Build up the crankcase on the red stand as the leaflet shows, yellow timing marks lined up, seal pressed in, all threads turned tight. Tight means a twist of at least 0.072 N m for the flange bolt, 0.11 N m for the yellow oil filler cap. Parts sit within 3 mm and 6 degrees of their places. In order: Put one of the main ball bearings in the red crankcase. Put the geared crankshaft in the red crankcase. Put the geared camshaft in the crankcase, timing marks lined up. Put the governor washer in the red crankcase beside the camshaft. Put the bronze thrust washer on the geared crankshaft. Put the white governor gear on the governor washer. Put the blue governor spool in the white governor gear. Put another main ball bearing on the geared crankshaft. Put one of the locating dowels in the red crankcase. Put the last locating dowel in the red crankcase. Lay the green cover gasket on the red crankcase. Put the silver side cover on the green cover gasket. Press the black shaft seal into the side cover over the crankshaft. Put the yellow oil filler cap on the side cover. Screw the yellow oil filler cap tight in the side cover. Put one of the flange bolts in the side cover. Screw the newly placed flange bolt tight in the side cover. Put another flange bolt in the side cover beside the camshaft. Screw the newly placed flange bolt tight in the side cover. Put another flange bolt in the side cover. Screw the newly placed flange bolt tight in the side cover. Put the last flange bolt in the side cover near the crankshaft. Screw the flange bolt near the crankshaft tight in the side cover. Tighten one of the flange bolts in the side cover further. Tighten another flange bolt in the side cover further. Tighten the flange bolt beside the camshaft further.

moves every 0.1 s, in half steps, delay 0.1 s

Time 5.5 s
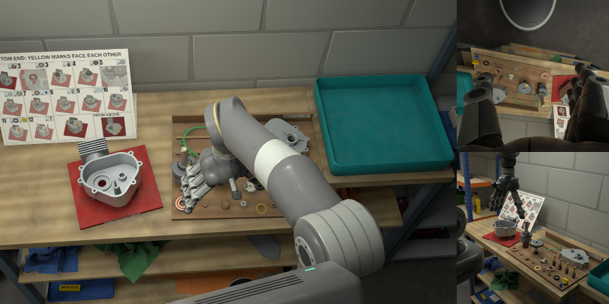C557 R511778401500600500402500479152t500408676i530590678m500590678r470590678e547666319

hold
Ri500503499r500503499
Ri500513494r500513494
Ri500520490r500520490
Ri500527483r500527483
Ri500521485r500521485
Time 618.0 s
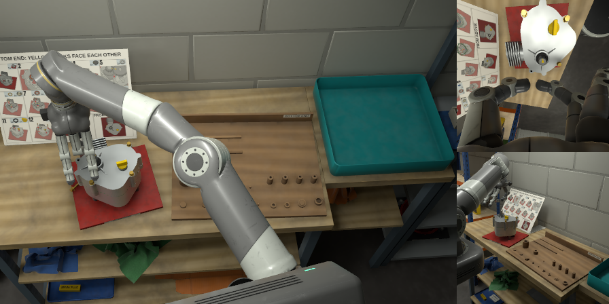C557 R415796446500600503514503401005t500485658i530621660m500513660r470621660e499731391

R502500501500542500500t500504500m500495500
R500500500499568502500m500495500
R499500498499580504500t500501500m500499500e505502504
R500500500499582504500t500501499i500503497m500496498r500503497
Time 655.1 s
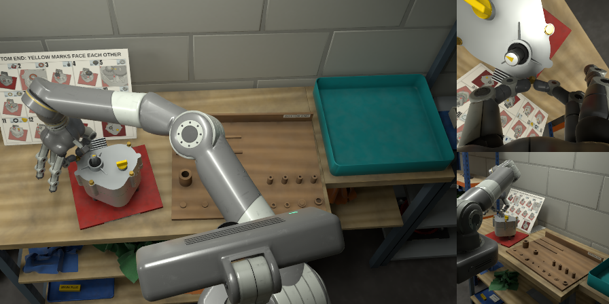C557 R409818447507600503420507440004t500484658i530602673m500511660r470601673e495736410

Rr500495503
R500504500500502500500i500496502r500496502
Ri500496502
hold
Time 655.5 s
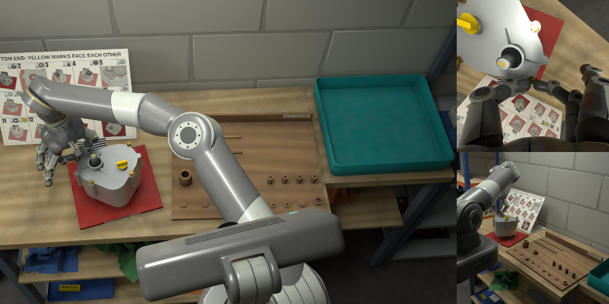C557 R409818448507600502416507446004t500484658i530597676m500511660r470595676e495737410

hold
R500502500t500503499i500500499m500496498
R500500500t500500499i500501499m500499500
Rt500498500m500502500
Rt500497500m500503500
Rt500496500i500501500m500504500
Rt500498500i500512494m500504500r500513493
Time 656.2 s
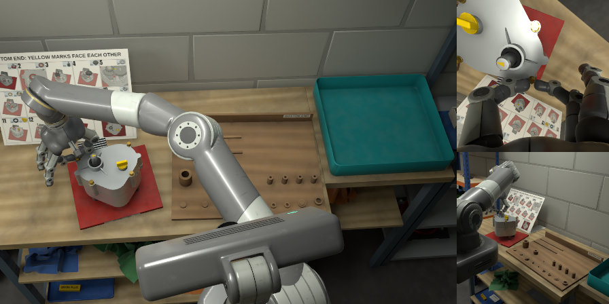C557 R409819448507600502416507446009t500481658i530596675m500513660r470595676e495736410

R502498499i500517490m500503500r500517491
R505498497498494508500i500516490r500521487
R507498498494482513500i500515489r500517488
R506498500495452511500t500501500i500511492r500512491
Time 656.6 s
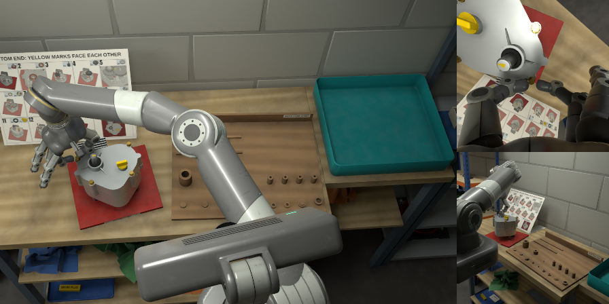C557 R410818447502600500419502441012t500480658i530615664m500516660r470617663e500735412

R502500499499422504500i500508494e516502509
R499500498500408500500i500505496r500503497
R501500498500406500500
R502500501500406500500
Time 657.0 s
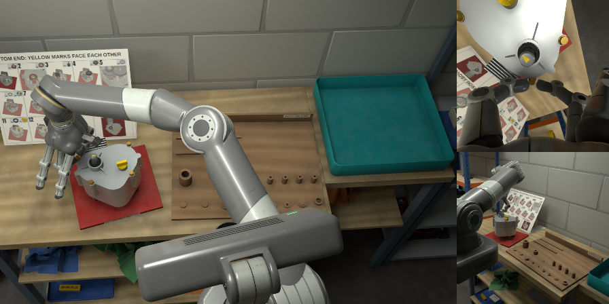C557 R410818447500600500473500404012t500481658i530624658m500516660r470624658e502735413

R502500501500406500500e501504502
R500500500500424500500
R500502500500464500500
R500500500500492500500
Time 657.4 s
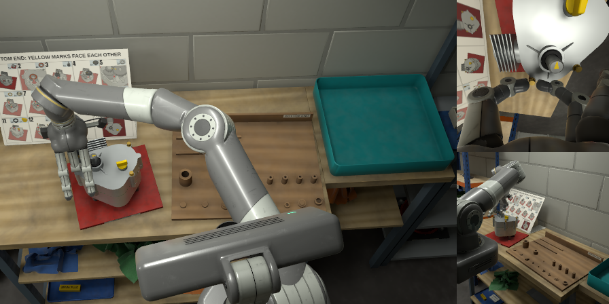C557 R410819447500600500525500403012t500481658i530624657m500516660r470624657e502735414

hold
hold
R501500502500508500500t500505500m500495500
R501500502500516500500
R502500501500514500500t500505500m500495500
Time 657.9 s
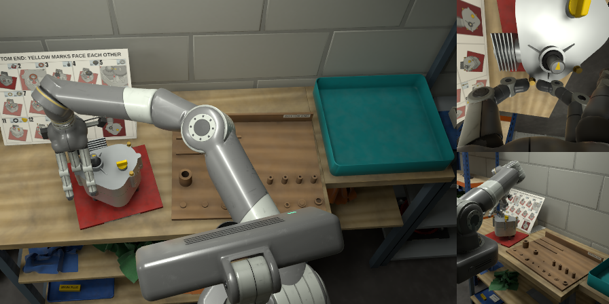C557 R410819447500600500522500402007t500483658i530624657m500514660r470624657e502735414

R500500500500516500500t500504500m500500499
R500500500500544500500t500500499m500497498r500500501
R500502500500574500500t500501498i500495504m500494497r500497503e499504502
R500502500500586500500i500493506r500494505
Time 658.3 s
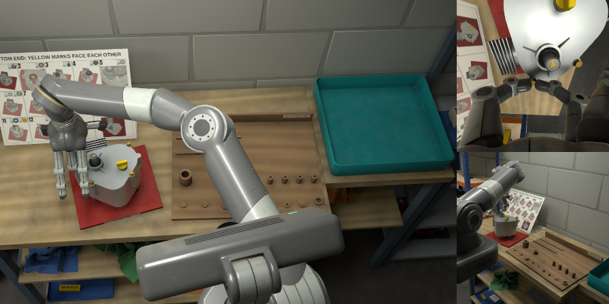C557 R410818447500600500494500400004t500486658i530624657m500513660r470625657e502735414

R500502500500588500500t500503498i500492506r500493506
R499502502500588500500i500492506m500494497r500492506e500502500
R499500502500590500500t500504498i500492506m500493497r500492506
R499500502500590500500i500492505r500492506
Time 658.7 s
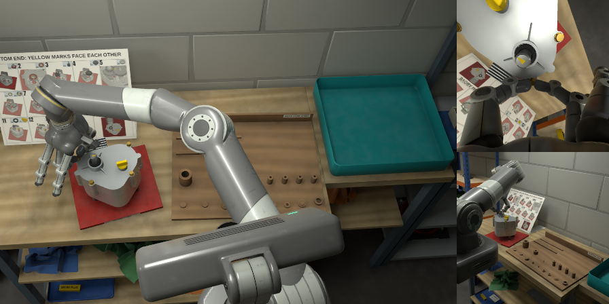C557 R410819447500600500432500426004t500485658i530614665m500512660r470616664e502735413

R499502502500582500500t500505497i500492505m500492496r500492505e501506502
R501502502500550500500i500492505r500492505
Ri500492505r500492505
Ri500492504m500491496r500492505
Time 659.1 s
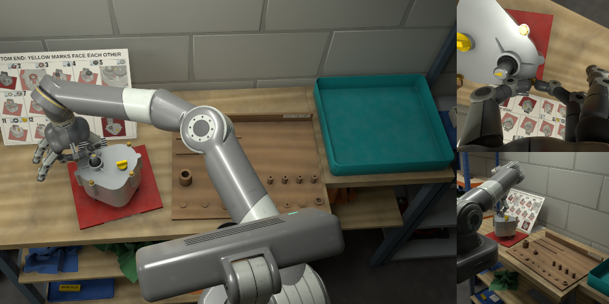C557 R410819447500600500406500467004t500485658i530604672m500512660r470606671e502736414

hold
Rt500504498m500493497r500497501
R501500502500494500500t500501499i500502499m500498499r500502499
R501500502500482500500t500499500i500504498m500501500r500504498
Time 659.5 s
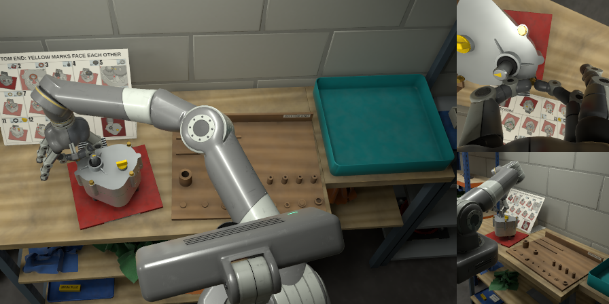C557 R410818447500600500406500466004t500485658i530598675m500512660r470599675e502736414

R501500502500450500500t500497500m500502500
R502500501500420500500t500496500m500503500
R501500498500406500500i500501500
R501500498500404500500e501504502
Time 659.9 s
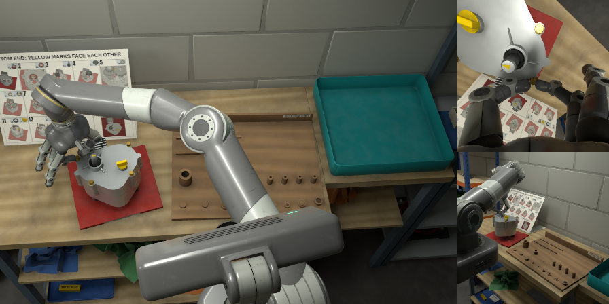C557 R410819447500600500430500429009t500482658i530601673m500515660r470603673e502735413

R500500500500404500500i500503499m500501500r500503498
R500500500500406500500i500512492r500512492
R500500500500434500500i500515490r500514490
R501500498500472500500i500515489r500514489
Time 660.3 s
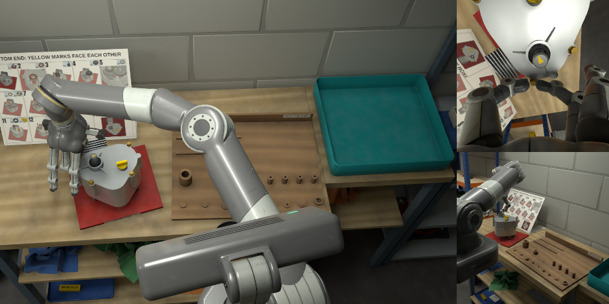C557 R410819447500600500494500400011t500481657i530609669m500516660r470610668e502735413

Ri500511491r500511492
Ri500507494r500507494
Rt500502500i500505496m500499500r500504496
Rt500505500m500495500r500502498
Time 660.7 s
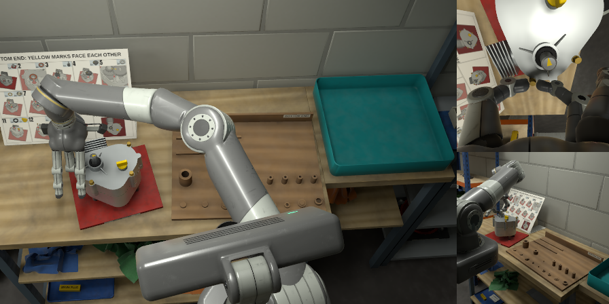C557 R410819447500600500500500400012t500481657i530623658m500516660r470623658e502735413

hold
R500498500500504500500t500504500m500495500
R500500500500508500500t500501500m500501500
R500500500500536500500t500501499i500498501m500497498r500499502e503506503
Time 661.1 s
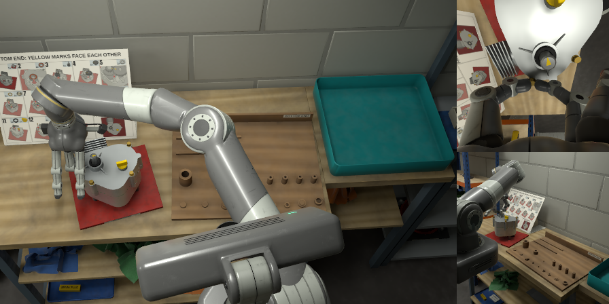C557 R410818447500600500498500400005t500485658i530625657m500513661r470625657e502735413

R500500500500574500500t500502498i500495505m500494496r500495504
R500502500500592500500i500493506m500494497r500493506
R500502500500596500500t500503498i500492506m500494497r500492506e500502500
R502500501500598500500i500492506m500493497r500492506
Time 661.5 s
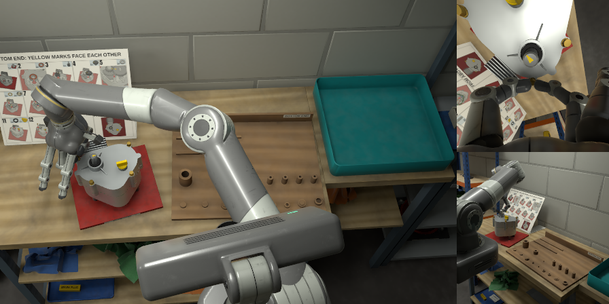C557 R410819447500600500445500416004t500485657i530619662m500512659r470619661e502735413

R501500502500598500500t500504498i500492506m500493497r500492506
R501500502500578500500i500492505m500492496r500492505e501504502
R502500501499538502500t500505497i500492505r500492505
Ri500492505m500491496r500492505
